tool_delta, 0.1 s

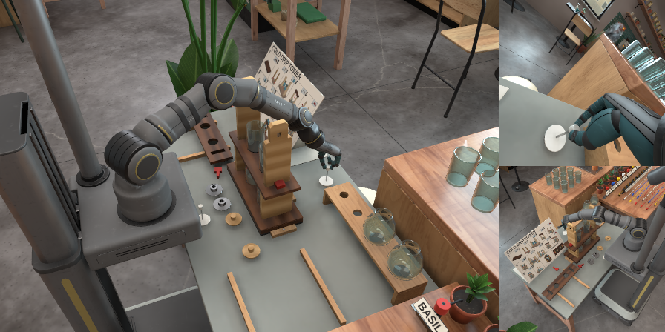R 236 938 1025, 0 100 -1, 99 0 -17, 3, tips 13 27 104, 14 48 105, 5 37 58. Base. Camera 1011, -2 67 74, 100 3 0

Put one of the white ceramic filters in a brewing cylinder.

R501500489500500500497t502510497i502490497m500500498 B500500500
